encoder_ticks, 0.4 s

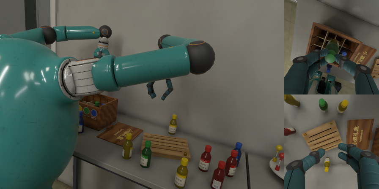R joints 100 94 -77 113 109 -91 -49, 394 -344 272, 0 0 -100, -1 100 0, 28, tips 0 -23 145, 12 22 146, -12 22 147. L joints 107 38 -71 73 -80 103 -12, 509 70 280, -5 7 -100, 31 -95 -8, 11, tips 0 14 145, 12 -14 146, -12 -15 147. Torso joints 477. Base. Camera -456 -618 541, 88 37 -29, 42 -90 12
3191,3113,1169,3334,3286,1008,1495,28,0,-23,145,12,22,146,-12,22,147,3261,2481,1244,2883,1141,3226,1908,11,0,14,145,12,-14,146,-12,-15,147,477,0,0,2048

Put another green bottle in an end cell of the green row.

3191,3114,1169,3334,3286,1009,1494,28,0,-23,145,12,22,146,-12,22,146,3262,2424,1236,2827,1118,3203,1863,0,0,-2,138,12,-3,142,-12,-1,142,477,0,0,2048
